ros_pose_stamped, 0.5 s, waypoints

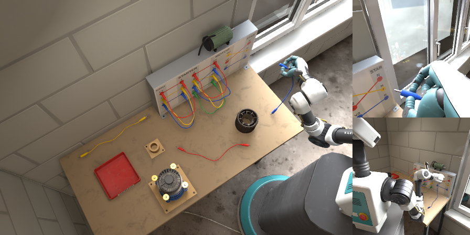R 434 -392 325, 71 -17 -69, -5 -98 19, 1, tips 18 34 106, 19 56 108, 7 45 62, -10 43 56, -22 42 51. Base. Camera 483 413 1418, 22 -33 -92, -89 -45 -5
pose: {position: {x: 0.4336, y: -0.3923, z: 0.3245}, orientation: {x: 0.919, y: 0.015, z: 0.382, w: 0.099}}
gripper: {position: 0.0011}
thumb: {thumb_x: 0.0178, thumb_y: 0.0345, thumb_z: 0.1060}
index: {index_x: 0.0189, index_y: 0.0559, index_z: 0.1077}
middle: {middle_x: 0.0067, middle_y: 0.0452, middle_z: 0.0624}
ring: {ring_x: -0.0102, ring_y: 0.0433, ring_z: 0.0557}
little: {little_x: -0.0220, little_y: 0.0416, little_z: 0.0506}
base: {forward: 0.0000, left: 0.0000, turn_left: 0.000}

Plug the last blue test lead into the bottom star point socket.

pose: {position: {x: 0.4499, y: -0.3967, z: 0.3009}, orientation: {x: 0.920, y: -0.016, z: 0.389, w: 0.048}}
gripper: {position: 0.0000}
thumb: {thumb_x: 0.0181, thumb_y: 0.0387, thumb_z: 0.1039}
index: {index_x: 0.0196, index_y: 0.0516, index_z: 0.1055}
middle: {middle_x: 0.0067, middle_y: 0.0448, middle_z: 0.0628}
ring: {ring_x: -0.0102, ring_y: 0.0430, ring_z: 0.0557}
little: {little_x: -0.0214, little_y: 0.0413, little_z: 0.0508}
base: {forward: 0.0000, left: 0.0002, turn_left: 0.000}
